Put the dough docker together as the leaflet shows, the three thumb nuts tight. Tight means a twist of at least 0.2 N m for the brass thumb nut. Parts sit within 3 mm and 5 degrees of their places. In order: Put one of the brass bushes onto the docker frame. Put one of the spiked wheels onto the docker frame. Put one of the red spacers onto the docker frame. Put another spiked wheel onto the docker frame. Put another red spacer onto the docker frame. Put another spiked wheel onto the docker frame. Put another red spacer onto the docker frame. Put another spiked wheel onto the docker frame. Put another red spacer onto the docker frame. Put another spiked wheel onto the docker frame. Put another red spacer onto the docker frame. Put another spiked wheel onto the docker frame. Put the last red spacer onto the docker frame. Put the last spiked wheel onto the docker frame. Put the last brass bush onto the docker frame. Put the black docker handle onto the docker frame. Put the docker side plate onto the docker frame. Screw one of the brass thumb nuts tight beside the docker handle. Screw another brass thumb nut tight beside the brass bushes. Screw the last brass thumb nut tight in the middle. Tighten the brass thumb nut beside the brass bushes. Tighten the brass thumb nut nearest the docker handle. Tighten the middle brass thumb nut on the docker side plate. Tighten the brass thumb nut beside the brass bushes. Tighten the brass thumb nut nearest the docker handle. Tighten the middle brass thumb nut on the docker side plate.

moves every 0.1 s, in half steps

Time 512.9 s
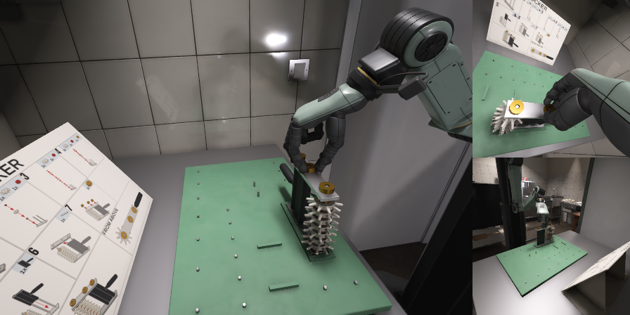C527 R539556355499600500406499535013t518540648i532571649m507574650r487552567e639542372

R500498502500522498500
R500498502500522500500
R500498502500522500500t507536485
R500498502500518500500
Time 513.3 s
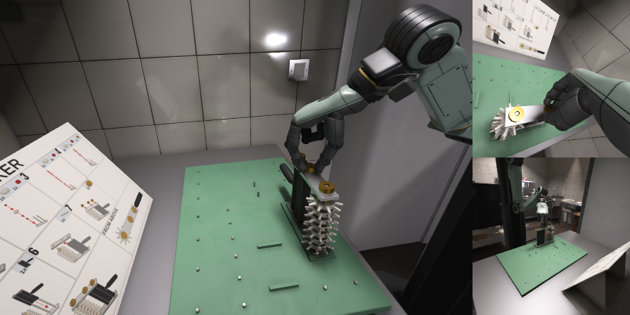C527 R539556355500600500414500552013t517540648i532571649m507574650r487552567e636542371

R500498502500514500500
hold
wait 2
Rt504519494i497490497m500490496
Rt500499500i500499500m500499500
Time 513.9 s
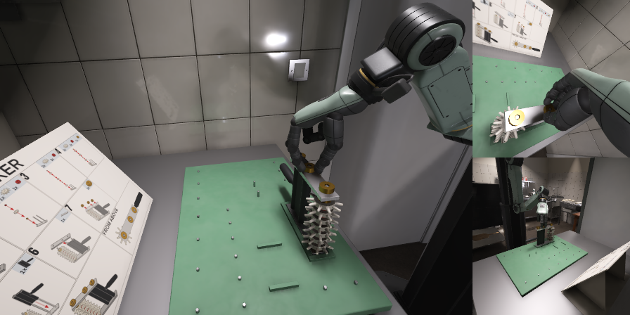C527 R539556355500600500418500557014t518539648i532571649m507574650r487552567e635542370

Ri500501500m500501500
hold
Rt500501500i500501500m500501500
Ri500501500m500501500
Rt500497499i500505499m500505499r500500501
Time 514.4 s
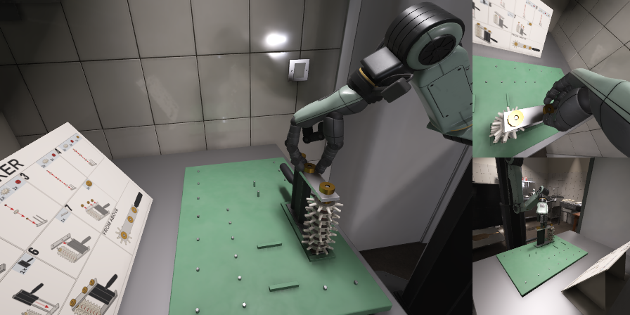C527 R539556355500600500418500557019t517536649i533573650m507576650r487552567e634542370

Rt501495499i499507499m500506499r500498505
Rt502495500i499507500m500503500r500497508
Rt502498500i499503501r500497508
Ri499500501m501499500r500499506
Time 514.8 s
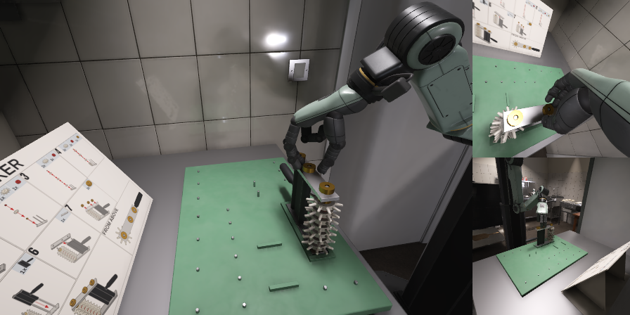C527 R539556355500600500418500557030t519532648i532581649m508581650r487549574e634542370

Rt500501500r500500504
hold
hold
R500500500500498500500r500500501
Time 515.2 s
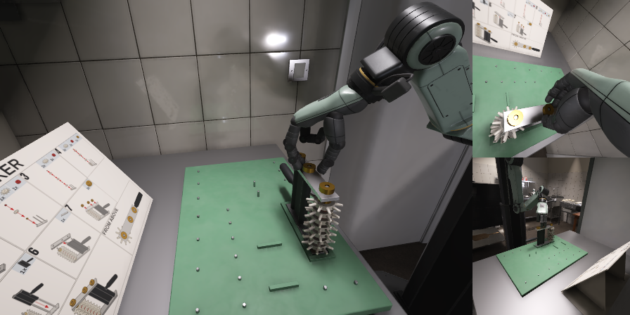C527 R539556355500600500418500557028t519532648i531580650m508580650r487549579e634542370

R500500500500494500500
R500500500500482500500
R500500500500466500500
R502500502500448500500
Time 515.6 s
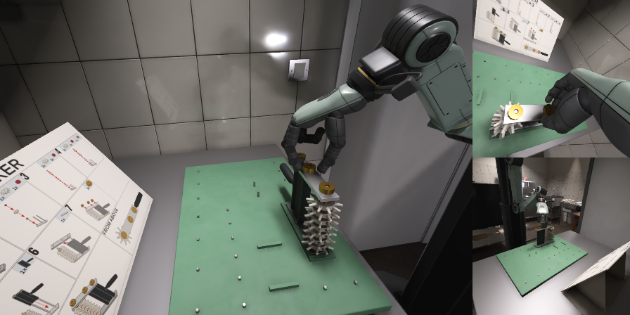C527 R539556355500600500408500540028t519532648i531580650m508580650r487549580e637542371

R502500500500436500500
R500500500500432500500
R500500500498432500500
R500500500498432500500
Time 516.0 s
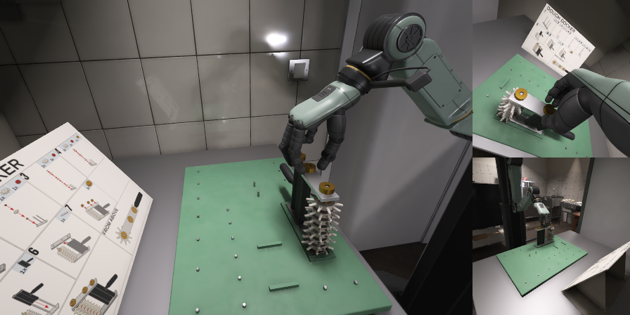C527 R539556355500600500401500489028t519532648i531580650m508580650r487549580e641542372

R500500502500434500500
R500500502500444500500
R500500502500458500500
R500500500500476500500
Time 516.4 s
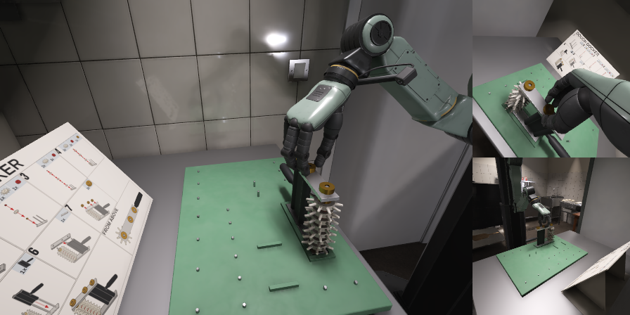C527 R539556355500600501412500453028t519532648i531580650m508580650r487549580e637542372

hold
R500500500498498500500
hold
hold
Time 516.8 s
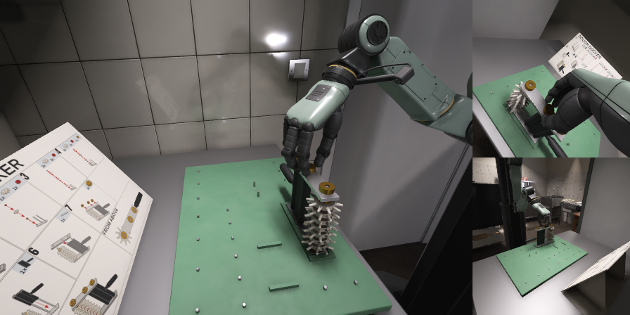C527 R539556355500600500413500451028t519532648i531580650m508580650r487549580e637542372

Ri500498500m500499500
Rt500504500i500495500m500496500
R500500498502502500500i500494500m500495500
Rt500504500i500494500m500495500
R500500500500502500500t500504500i500494500m499500500
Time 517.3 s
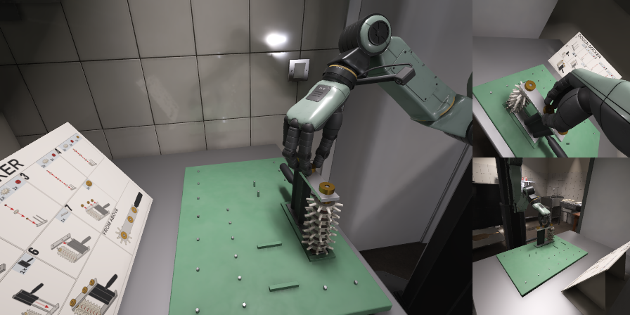C527 R539556355500600501413500452020t519535649i531574650m509576650r487549580e637542372

R500500500500504500500t500499500i500494500
R500500500500506500500t501512496i499494497m499493497r500500499
R500500500500508500500t503524492i498489495m500487495r500500496
R500500502500512500500t502518495i498492497m500491497
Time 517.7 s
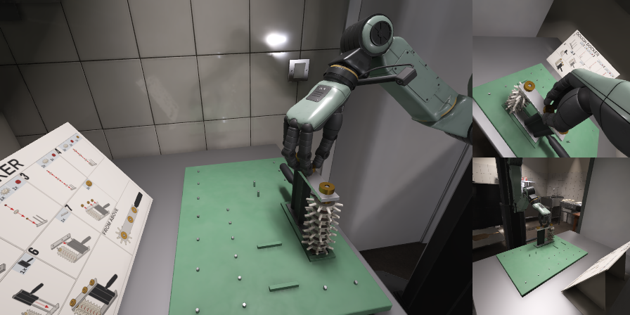C527 R539556355500600500411500455017t519537648i531572650m508575649r487549579e637542372

R500498502500516500500t502519494i498491497m500491497r500500496
R502498500500518500500t502523492i497489496m499489495r500500497
R500500500500518500500t503525491i497488495m499487494r500500497
R500498502500516500500t504525491r500500497
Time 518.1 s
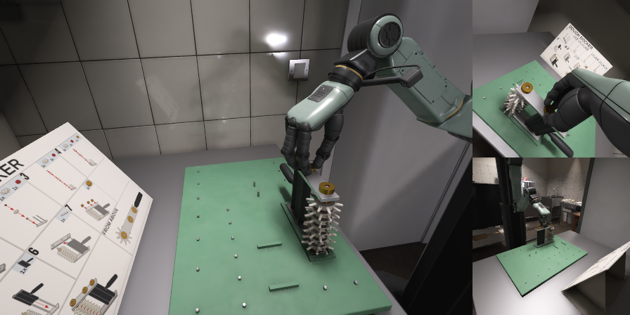C527 R539556354500600500406500467015t517538648i531571649m507575649r487549574e640542372

R500498502500516500500t506527490i498487495m500486494r500501497
R500498502500518500500t507530488i498485494m500484493r500501497
R500498502500518500500t508533486i497484493m500483492r500501497
R500498502500518500500t508533486m499482492r500501497
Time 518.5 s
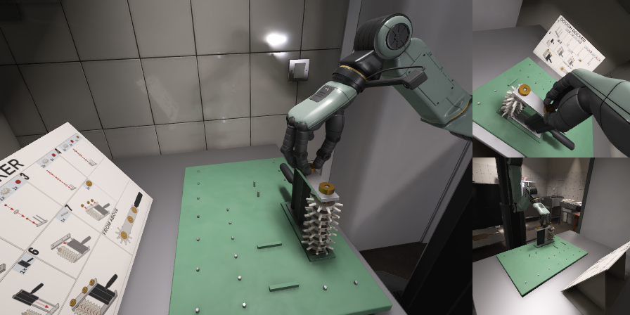C527 R539556355500600500402500479014t517539647i532570649m508575649r487550570e641542372

R500498500500518500500i496484494
R500498500500518500500r500502499
R500498502500518500500
R500498502500518500500
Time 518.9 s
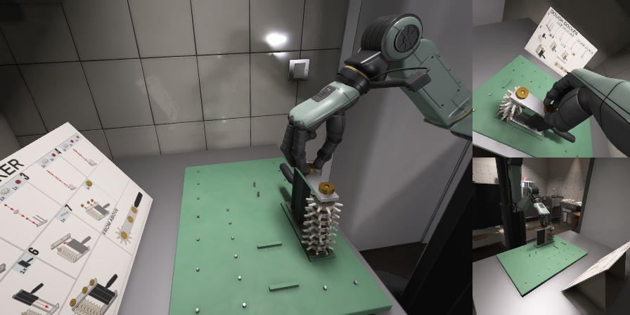C527 R539556355500600500400500493013t516540647i532570649m508575649r487552568e642542372

R500498502500518500500
R500498502500518500500t511532487i495483493
R500498502502518500500
R500498502502514500500
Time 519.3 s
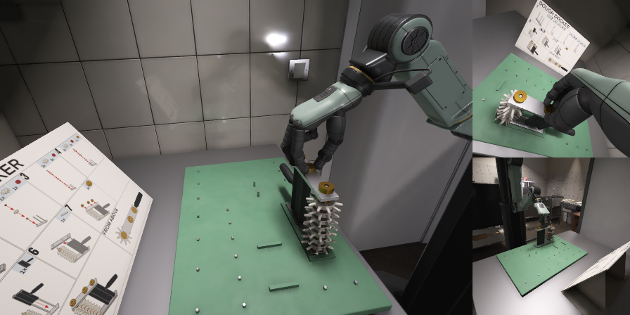C527 R539556354500600500400500506013t516540647i531570649m507575649r487552568e642542372

R500498502500510500500
R500498502500506500500
R500498502500506498500t513533486
R500498502500508498500
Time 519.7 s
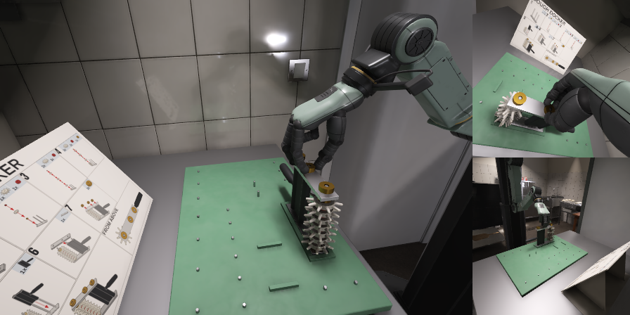C527 R539556354500600500401500511014t516540647i531570649m507575649r487552568e641542372

R500498502500508500500
R500498502500506500500
R500498502500506500500
R500498502500508500500
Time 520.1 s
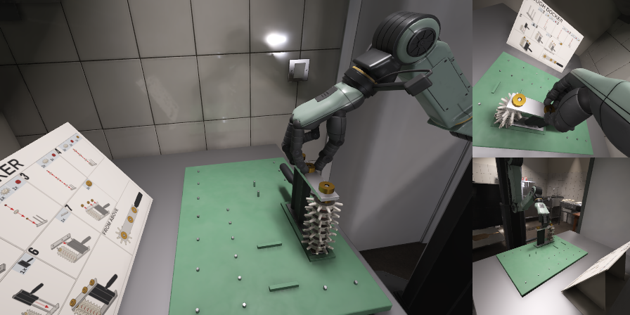C527 R539556354500600500401500515014t517540647i531570649m507575649r487552568e641542372

R500498502500508500500
R500498502500506500500
R500498502500508500500t513533486m499481491
R500498502500512500500
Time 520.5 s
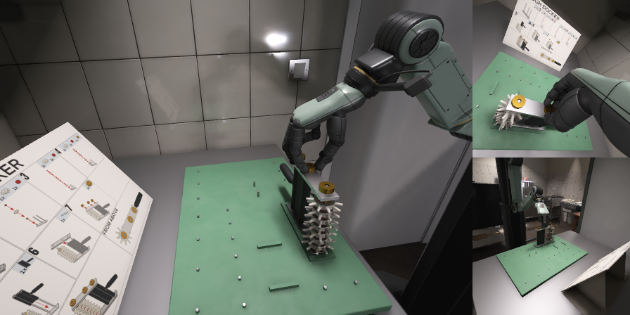C527 R539556354500600500402500520014t517540647i531570649m507575649r487552568e641542372

R500498502500516500500
R500498502500514498500
R500498502500510498500
R500498504500508500500
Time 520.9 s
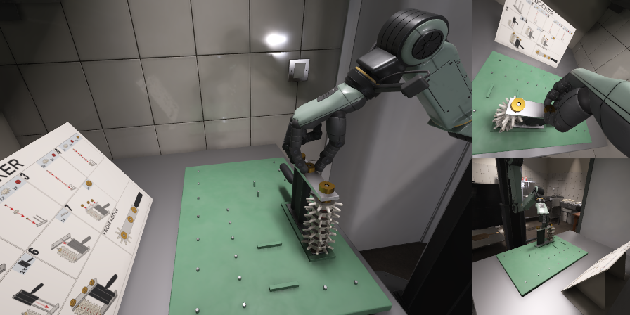C527 R539556354500600500404500528014t517539647i531570649m506575649r487552568e640542372

R500498504500508500500
R500500502500508500500
R500500502502508500500
R500500502502514500500
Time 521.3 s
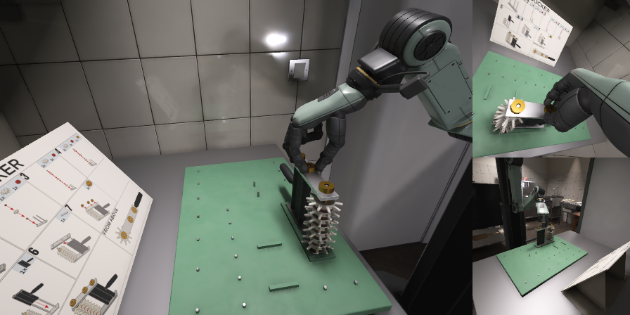C527 R539556354499600500405499532013t517539647i531570649m506575649r487552568e639542372

R500500504500518500500
R500500504500520498500t514533486m501481491
R500500502500500500500
hold
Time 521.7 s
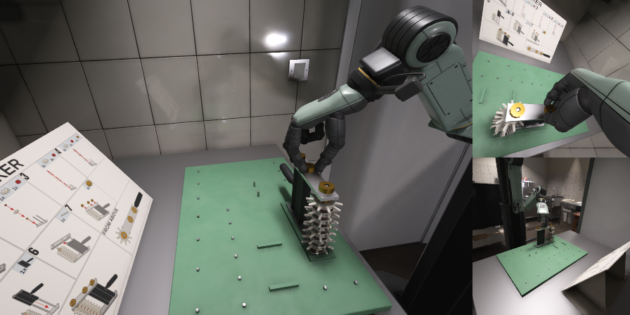C527 R538556354499600500408499539014t517539647i531570649m507575649r487552568e638542372

hold
hold
hold
Rt513532487m499482491
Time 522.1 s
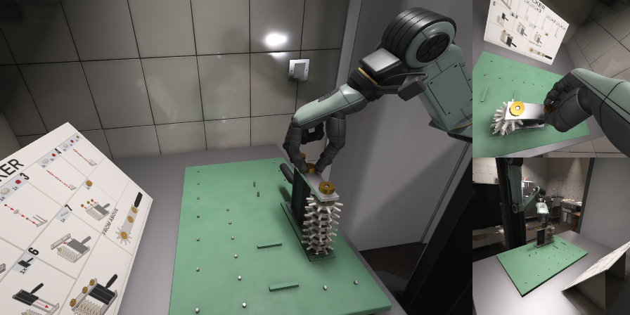C527 R538556354499600500407499537014t518539648i531570649m507575649r487552568e639542372

Rt507516495i498492497m500491496
Rt500499500i500501500m501500500
Rm501501500
Rm500501500
Rt501501500i499500500
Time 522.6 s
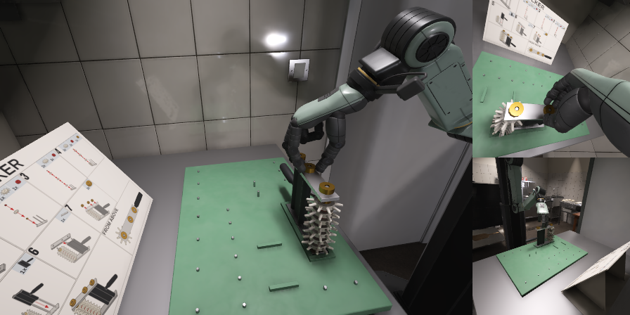C527 R538556354499600500407499538019t517536648i532572650m508576650r487552568e639542372

Rt501500500i500501500m500502500
Rt501497500i500505500m500505500r500499501
Rt502496500i499508500r500498505
Ri499508499m500502500r500497508
Rt501499500i499503500r500497508
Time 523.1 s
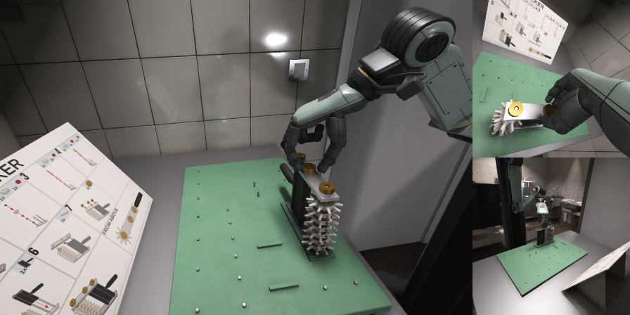C527 R538556355499600500407499538029t519532648i531580650m508581650r487550572e639542372

Rr500499506
Rr500500504
hold
hold
